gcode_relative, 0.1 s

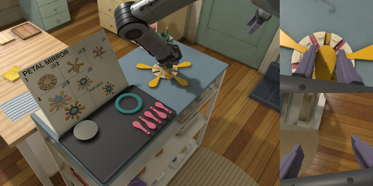R 404 -342 136, 22 29 -93, 74 -67 -3, 94. L 407 209 47, 60 -22 -77, -35 -94 0, 40. Base. Camera -431 747 813, 64 -30 -71, -42 -91 0

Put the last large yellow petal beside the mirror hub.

T2 G91 G1 X6.5 Y-3.0 Z-0.2 A0.0 B0.0 C0.0 S30.6
